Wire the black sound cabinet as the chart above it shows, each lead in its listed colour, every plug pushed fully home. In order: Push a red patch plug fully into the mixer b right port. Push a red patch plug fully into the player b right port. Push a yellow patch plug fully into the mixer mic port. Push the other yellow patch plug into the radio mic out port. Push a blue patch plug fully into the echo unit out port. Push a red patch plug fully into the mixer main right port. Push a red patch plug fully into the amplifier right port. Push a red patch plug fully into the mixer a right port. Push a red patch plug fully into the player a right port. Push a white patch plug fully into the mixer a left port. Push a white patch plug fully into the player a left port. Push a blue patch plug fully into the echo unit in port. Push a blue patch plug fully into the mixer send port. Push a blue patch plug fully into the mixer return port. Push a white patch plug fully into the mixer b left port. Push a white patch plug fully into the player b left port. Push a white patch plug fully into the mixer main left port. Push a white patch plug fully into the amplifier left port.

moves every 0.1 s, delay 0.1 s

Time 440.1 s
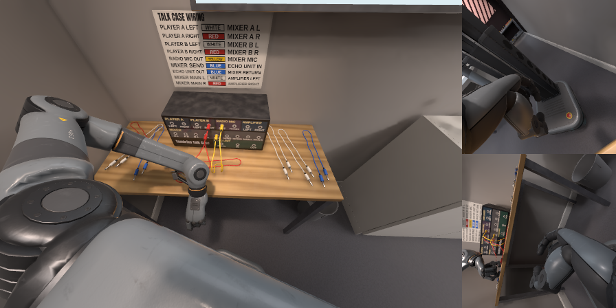C552 R540681227418481554540549578012t518526608i526566609m506544575r487540567e556598158 L472666288504600498502502600012t517474608i526434609m506456575r487460566e410562316 E521552

L508525435485478511500
L513521436484477511500
L516518438484476511500
L521515441484476510500
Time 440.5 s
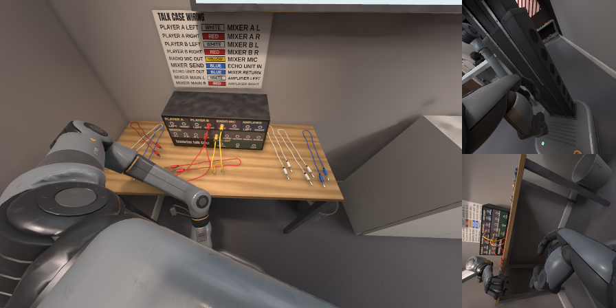C552 R540681227418481554540549578012t518526608i526566609m506544575r487540567e556598158 L476674262492597477471520594012t517474608i526434609m506456575r487460566e413575315 E521552

L525512445484476510500
L529510451484475511500
L533507457484475511500
L535505464485476510500
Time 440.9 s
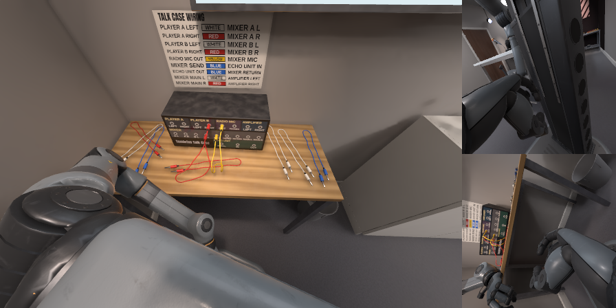C552 R540681227418481554540549578012t518526608i526566609m506544575r487540567e556598158 L488679238489586450436532570012t517474608i526434609m506456575r487460566e416592308 E521552

L536503469484476510500
L537502475483476510500
L537501482483476510500
L535500489483476510500
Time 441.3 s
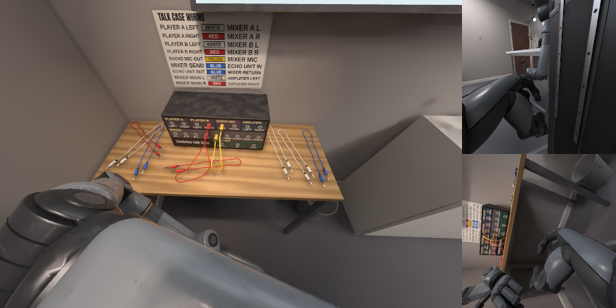C552 R540681227418481554540549578012t518526608i526566609m506544575r487540567e556598158 L504679225497569427412533534012t517474608i526434609m506456575r487460566e419605297 E521552

L533500494482476509500
L530500500482477509500
L526500506481477509500
L521501511480477508500
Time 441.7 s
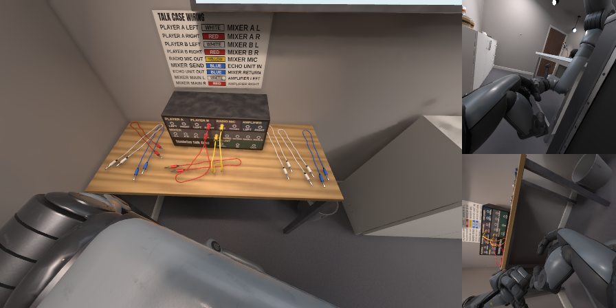C552 R540681227418481554540549578012t518526608i526566609m506544575r487540567e556598158 L518678222516547413403522494012t517474608i526434609m506456575r487460566e419613283 E521552

L516502515480477507500
L510504519480477507500
L504505522480477506500
L495506524480477505500
